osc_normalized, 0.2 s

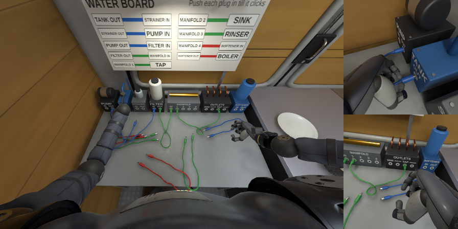R 359 -339 164, 18 46 -87, 93 -36 0, 14, tips 17 26 106, 17 67 107, 6 44 74, -10 40 66, -21 39 60. L 645 284 35, 48 -17 -86, -11 -98 14, 2, tips 17 -34 107, 18 -57 109, 7 -44 67, -10 -40 60, -21 -40 55. Base. Head -6 54. Camera 121 -7 703, 58 -6 -81, -10 -100 0

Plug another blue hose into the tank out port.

[0.000, 0.000, 0.000, 0.000, 0.000, 0.000, 0.70, 0.000, 0.000, 0.000, 0.000, 0.000, 0.000, 0.000, 0.000, 0.000, 0.000, 0.000, 0.000, 0.000, 0.000, 0.000, 0.058, -0.013, 0.009, 0.000, 0.000, 0.000, 1.00, 0.000, -0.018, -0.016, 0.001, 0.015, -0.016, 0.000, 0.000, -0.012, 0.000, 0.000, 0.000, -0.002, -0.001, -0.009, -0.001, 0.000, 0.002, 0.000, 0.000]
